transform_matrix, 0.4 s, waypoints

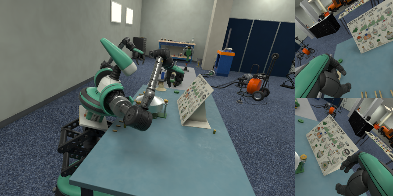R 418 -303 317, 13 13 -98, 97 20 16, 36, tips 15 21 125, 23 72 126, 6 72 125, -10 40 66, -21 39 60. L 415 302 312, 12 -13 -98, -97 19 -14, 11, tips 15 -28 125, 15 -66 125, 7 -43 74, -10 -40 66, -21 -39 60. Base. Camera -71 -1142 598, 35 86 -37, 94 -34 8
right matrix: -0.217 0.967 0.134 0.418 0.972 0.200 0.126 -0.303 0.095 0.158 -0.983 0.317; gripper: 0.036; thumb: 0.015 0.021 0.125; index: 0.023 0.072 0.126; middle: 0.006 0.072 0.125; ring: -0.010 0.040 0.066; little: -0.021 0.039 0.060
left matrix: -0.208 -0.971 0.121 0.415 -0.973 0.192 -0.127 0.302 0.100 -0.144 -0.984 0.312; gripper: 0.011; thumb: 0.015 -0.028 0.125; index: 0.015 -0.066 0.125; middle: 0.007 -0.043 0.074; ring: -0.010 -0.040 0.066; little: -0.021 -0.039 0.060
base: 0.000 0.000 0.000

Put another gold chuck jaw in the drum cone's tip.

right matrix: -0.211 0.969 0.132 0.418 0.973 0.194 0.125 -0.303 0.096 0.155 -0.983 0.316; gripper: 0.037; thumb: 0.014 0.021 0.125
left thumb: 0.015 -0.028 0.124; index: 0.015 -0.066 0.126; middle: 0.006 -0.043 0.074; little: -0.021 -0.039 0.059
base: 0.008 0.004 0.007
